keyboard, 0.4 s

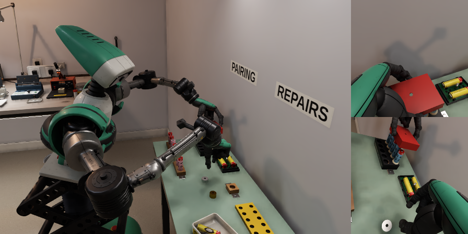R 126 526 822, -5 100 7, 54 -3 84, 14, tips 16 26 124, 15 67 125, 7 43 74, -10 40 66, -21 40 59. L 151 493 1068, 11 84 -52, -98 1 -19, 66, tips 15 -7 125, 23 -88 125, 6 -88 125, -10 -43 56, -22 -42 51. Base. Camera 1402, 0 39 92, 100 1 0

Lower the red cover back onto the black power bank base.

R> a21 s20 k4 q12 l3 x1 L> x15
